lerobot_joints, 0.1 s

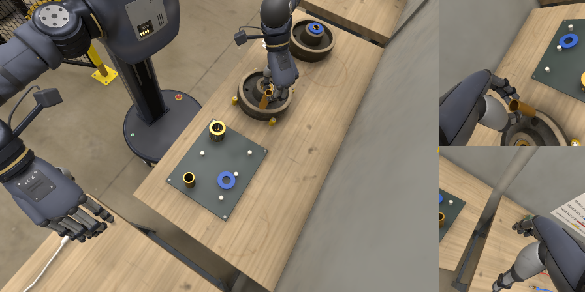R joints 75 84 -41 108 -95 90 -158, 462 -440 1112, 0 0 -100, 100 0 0, 96, tips 15 -12 123, 21 106 124, 4 106 125, -13 107 122, -28 104 102. L joints 80 34 -62 109 64 -92 46, 536 90 1010, -7 3 -100, -94 34 8, 17, tips 15 -29 124, 24 -61 125, 5 -61 125, -10 -42 57, -21 -41 52. Torso joints 629. Camera 689 -343 1581, -23 32 -92, 74 67 5
{"right_j1.pos": 75.4, "right_j2.pos": 84.0, "right_j3.pos": -40.6, "right_j4.pos": 108.0, "right_j5.pos": -95.0, "right_j6.pos": 89.6, "right_j7.pos": -158.1, "right_grip.pos": 100, "right_thumb_x.pos": 14.9, "right_thumb_y.pos": -12.0, "right_thumb_z.pos": 123.1, "right_index_x.pos": 21.1, "right_index_y.pos": 105.6, "right_index_z.pos": 124.2, "right_middle_x.pos": 4.0, "right_middle_y.pos": 106.3, "right_middle_z.pos": 125.3, "right_ring_x.pos": -12.5, "right_ring_y.pos": 106.7, "right_ring_z.pos": 121.6, "right_little_x.pos": -28.1, "right_little_y.pos": 104.4, "right_little_z.pos": 102.2, "left_j1.pos": 79.6, "left_j2.pos": 34.4, "left_j3.pos": -61.7, "left_j4.pos": 108.5, "left_j5.pos": 63.6, "left_j6.pos": -92.3, "left_j7.pos": 45.8, "left_grip.pos": 18, "left_thumb_x.pos": 15.2, "left_thumb_y.pos": -28.7, "left_thumb_z.pos": 123.9, "left_index_x.pos": 23.8, "left_index_y.pos": -61.2, "left_index_z.pos": 125.3, "left_middle_x.pos": 5.2, "left_middle_y.pos": -60.6, "left_middle_z.pos": 124.5, "left_ring_x.pos": -9.9, "left_ring_y.pos": -41.9, "left_ring_z.pos": 56.9, "left_little_x.pos": -21.5, "left_little_y.pos": -40.6, "left_little_z.pos": 52.0, "t1.pos": 629.3}

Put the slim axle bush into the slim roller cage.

{"right_j1.pos": 75.5, "right_j2.pos": 83.9, "right_j3.pos": -40.5, "right_j4.pos": 108.0, "right_j5.pos": -95.0, "right_j6.pos": 89.7, "right_j7.pos": -158.1, "right_grip.pos": 100, "right_thumb_x.pos": 14.9, "right_thumb_y.pos": -12.0, "right_thumb_z.pos": 123.1, "right_index_x.pos": 21.1, "right_index_y.pos": 105.6, "right_index_z.pos": 124.3, "right_middle_x.pos": 3.9, "right_middle_y.pos": 106.3, "right_middle_z.pos": 125.3, "right_ring_x.pos": -12.6, "right_ring_y.pos": 106.7, "right_ring_z.pos": 121.6, "right_little_x.pos": -28.2, "right_little_y.pos": 104.3, "right_little_z.pos": 102.2, "left_j1.pos": 80.2, "left_j2.pos": 41.7, "left_j3.pos": -59.3, "left_j4.pos": 112.1, "left_j5.pos": 69.9, "left_j6.pos": -94.1, "left_j7.pos": 43.2, "left_grip.pos": 3, "left_thumb_x.pos": 17.1, "left_thumb_y.pos": -48.0, "left_thumb_z.pos": 117.6, "left_index_x.pos": 21.9, "left_index_y.pos": -50.4, "left_index_z.pos": 122.0, "left_middle_x.pos": 6.2, "left_middle_y.pos": -51.6, "left_middle_z.pos": 121.5, "left_ring_x.pos": -9.9, "left_ring_y.pos": -42.9, "left_ring_z.pos": 56.1, "left_little_x.pos": -21.5, "left_little_y.pos": -41.4, "left_little_z.pos": 51.1, "t1.pos": 628.8}
